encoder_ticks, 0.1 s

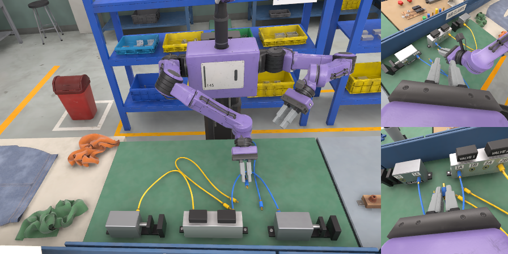R joints 108 0 57 88 30 73 89, 609 66 120, 80 2 -60, 2 -100 0, 12. L joints 91 77 108 120 91 64 -27, 509 189 308, 47 -63 -62, -80 -60 0, 23. Torso joints 763. Base. Camera 1293 -40 972, -76 -9 -64, -4 99 -9
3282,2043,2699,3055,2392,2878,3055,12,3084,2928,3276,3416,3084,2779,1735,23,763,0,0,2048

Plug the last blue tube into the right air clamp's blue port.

3368,2171,2700,3278,2359,2857,3068,0,3085,2926,3277,3416,3082,2781,1737,23,762,0,0,2048
